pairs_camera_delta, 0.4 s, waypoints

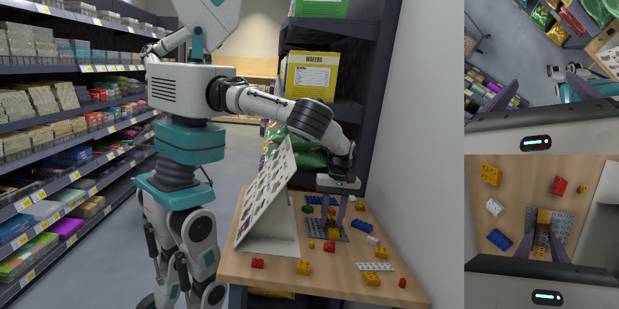R 328 229 1019, -5 96 29, -99 -9 11, 40. L -160 -332 1460, -6 96 28, 65 25 -72, 128. Base. Camera 520, 5 -96 -29

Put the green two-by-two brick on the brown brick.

R: position x=-2 y=-30 z=+3 rotation rx=+0.3 ry=-5.2 rz=-1.6 grip=+10 | L: position x=+1 y=+0 z=+0 rotation rx=+0.1 ry=+0.0 rz=-0.1 | base forward=+0 left=+0 turn_left=+0.0
